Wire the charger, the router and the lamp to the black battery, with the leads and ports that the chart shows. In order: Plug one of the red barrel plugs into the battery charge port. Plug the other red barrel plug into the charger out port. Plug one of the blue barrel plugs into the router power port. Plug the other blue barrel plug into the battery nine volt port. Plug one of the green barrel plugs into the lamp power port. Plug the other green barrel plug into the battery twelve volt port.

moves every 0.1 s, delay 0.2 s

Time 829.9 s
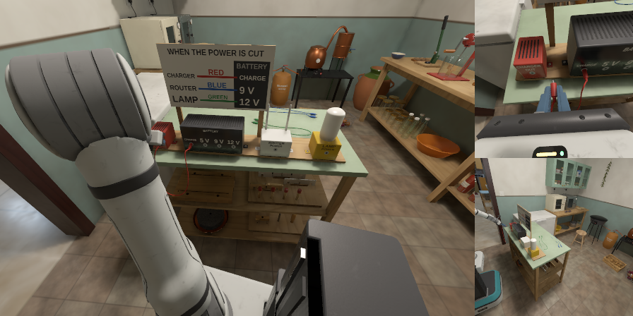C539 R419608404506571571600499493011e461518297 E425540

hold
hold
hold
hold
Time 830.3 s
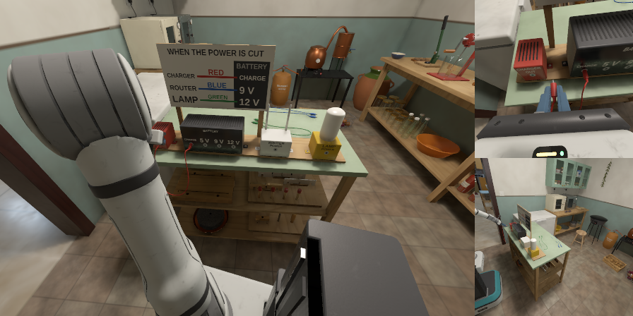C539 R419608404505571571600500493011e461518297 E425540

hold
R492506504
R485513508
R480517511
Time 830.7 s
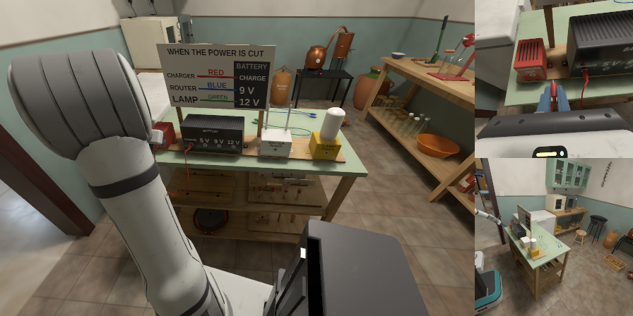C539 R419608404505571571600500493011e460518298 E425540

R479517511
R479517512499500500500
R480517512
R484515511
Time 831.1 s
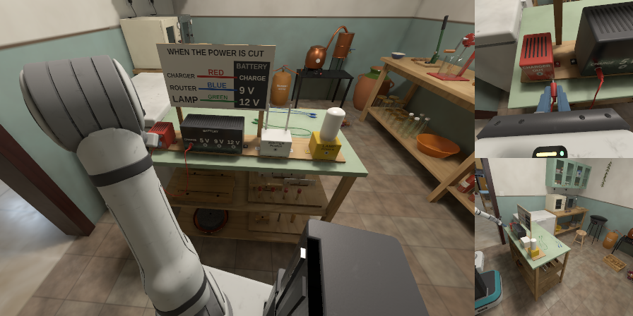C539 R410615409506571570600500493011e452522306 E425540

R488511511500500501500
R494507511
R499504511
R501502509
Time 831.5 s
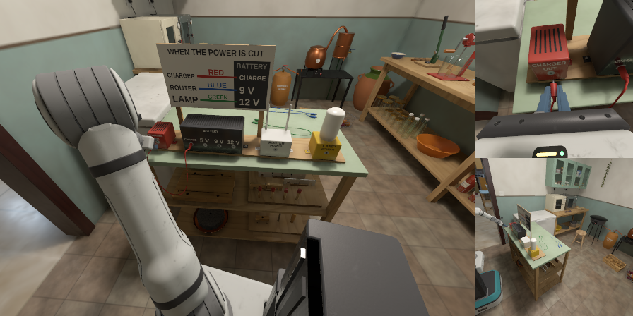C539 R404621413505572570600500492011e447526312 E425540

R501501507
R501501507
R501501507
R501500508
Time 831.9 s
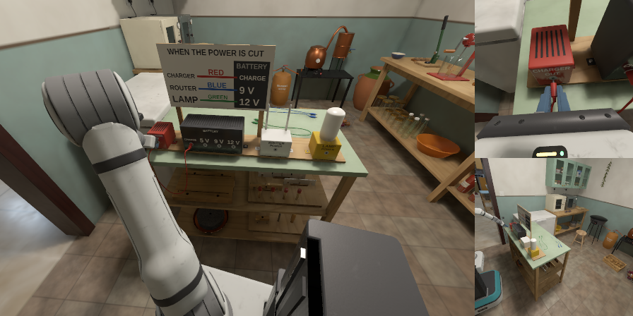C539 R404622417505572570600500492011e446527315 E425540

R501500510
R502500512
R502500515
hold
